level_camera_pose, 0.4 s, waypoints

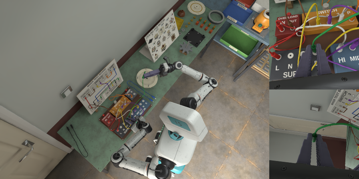R 142 1410 700, -93 0 -36, 0 100 0, 11. L 23 1743 464, -53 73 43, 63 0 78, 11. Base. Camera 1825, 4 92 39, 100 -5 0
R535852425407500464500600500011 L506936366447573543563500578011 B500500500

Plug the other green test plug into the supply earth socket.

R535852425407500464500600500000 L506938366447573543563500578000
